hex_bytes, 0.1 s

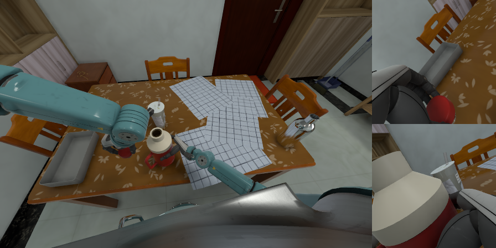R -118 557 286, -94 33 -12, -13 0 99, 96, tips 15 -10 123, 22 110 121, 5 109 125. L -223 418 204, 0 100 0, 99 0 -14, 41, tips 15 -19 124, 22 -75 125, 4 -74 125. Base. Head -13 52. Camera 679, 0 79 61, 100 0 0

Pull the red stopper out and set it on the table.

8008008008008008001188008008008008008008008008007B27328C17FC7F783DBB580080A80D800800800800800800800800800800800
